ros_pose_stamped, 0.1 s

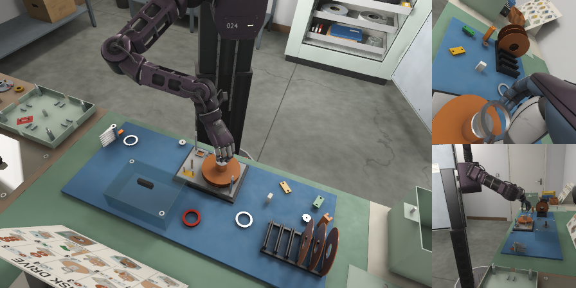R 465 -100 148, 0 -1 -100, 87 49 -1, 46, tips 12 8 105, 18 67 106, 4 66 106, -11 60 102, -23 62 92. Base. Camera 1006 -228 799, -66 13 -74, 14 99 5
pose: {position: {x: 0.4653, y: -0.1000, z: 0.1478}, orientation: {x: 0.505, y: 0.863, z: -0.004, w: 0.000}}
gripper: {position: 0.0455}
thumb: {thumb_x: 0.0124, thumb_y: 0.0083, thumb_z: 0.1045}
index: {index_x: 0.0176, index_y: 0.0671, index_z: 0.1055}
middle: {middle_x: 0.0035, middle_y: 0.0657, middle_z: 0.1055}
ring: {ring_x: -0.0106, ring_y: 0.0601, ring_z: 0.1024}
little: {little_x: -0.0233, little_y: 0.0621, little_z: 0.0918}
base: {forward: 0.0000, left: 0.0000, turn_left: 0.000}

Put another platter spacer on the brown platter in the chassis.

pose: {position: {x: 0.4647, y: -0.0989, z: 0.1259}, orientation: {x: 0.502, y: 0.865, z: 0.000, w: -0.002}}
gripper: {position: 0.0306}
thumb: {thumb_x: 0.0121, thumb_y: 0.0213, thumb_z: 0.1036}
index: {index_x: 0.0178, index_y: 0.0600, index_z: 0.1042}
middle: {middle_x: 0.0031, middle_y: 0.0590, middle_z: 0.1041}
ring: {ring_x: -0.0106, ring_y: 0.0600, ring_z: 0.1024}
little: {little_x: -0.0232, little_y: 0.0619, little_z: 0.0918}
